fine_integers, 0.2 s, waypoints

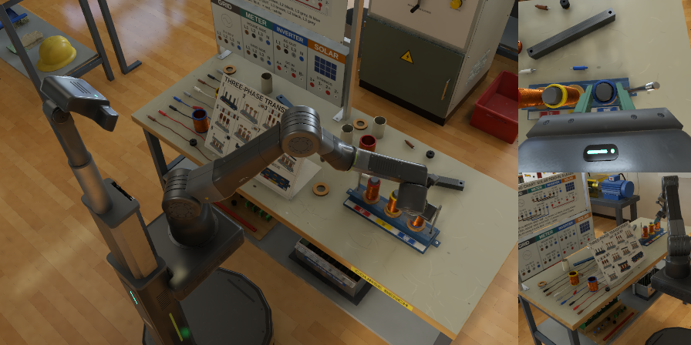R 557 -527 115, 55 2 -84, 4 -100 0, 40. Base. Camera -407 -827 1437, 44 46 -77, 68 -73 -5
55748,-52692,11483,-30015,-554,-8948,4047,0,0,0

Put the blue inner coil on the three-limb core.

55738,-52678,11481,-30118,-460,-8953,5047,0,3,-1
